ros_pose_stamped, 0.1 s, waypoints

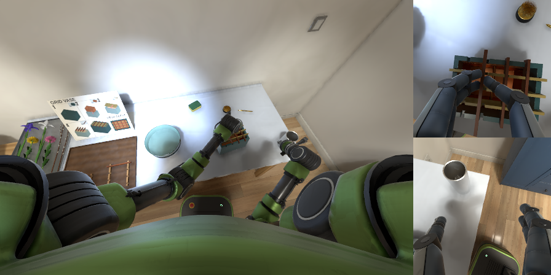R 381 -448 217, 19 -49 -85, -87 -49 9, 126, tips 0 -75 146, 12 74 147, -12 74 147. L 561 -131 160, 34 21 -92, 35 -93 -8, 1, tips 0 10 145, 12 -8 147, -12 -8 146. Base. Camera 98 -2 909, 48 0 -88, 0 -100 0
right_pose: {position: {x: 0.3812, y: -0.4477, z: 0.2168}, orientation: {x: 0.838, y: -0.473, z: 0.212, w: 0.172}}
right_gripper: {position: 0.1261}
right_thumb: {thumb_x: 0.0000, thumb_y: -0.0749, thumb_z: 0.1456}
right_index: {index_x: 0.0115, index_y: 0.0737, index_z: 0.1467}
right_middle: {middle_x: -0.0115, middle_y: 0.0737, middle_z: 0.1467}
left_pose: {position: {x: 0.5611, y: -0.1309, z: 0.1602}, orientation: {x: -0.965, y: -0.168, z: -0.187, w: 0.074}}
left_gripper: {position: 0.0008}
left_thumb: {thumb_x: 0.0000, thumb_y: 0.0096, thumb_z: 0.1450}
left_index: {index_x: 0.0115, index_y: -0.0082, index_z: 0.1468}
left_middle: {middle_x: -0.0115, middle_y: -0.0085, middle_z: 0.1462}
base: {forward: 0.0000, left: 0.0000, turn_left: 0.000}

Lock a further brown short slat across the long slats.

right_pose: {position: {x: 0.3813, y: -0.4466, z: 0.2173}, orientation: {x: 0.839, y: -0.471, z: 0.213, w: 0.171}}
right_index: {index_x: 0.0115, index_y: 0.0736, index_z: 0.1468}
right_middle: {middle_x: -0.0115, middle_y: 0.0736, middle_z: 0.1468}
left_pose: {position: {x: 0.5621, y: -0.1379, z: 0.1544}, orientation: {x: -0.966, y: -0.162, z: -0.187, w: 0.070}}
left_gripper: {position: 0.0000}
left_thumb: {thumb_x: 0.0000, thumb_y: -0.0035, thumb_z: 0.1389}
left_index: {index_x: 0.0115, index_y: 0.0020, index_z: 0.1425}
left_middle: {middle_x: -0.0115, middle_y: 0.0007, middle_z: 0.1424}
base: {forward: 0.0001, left: -0.0002, turn_left: 0.000}
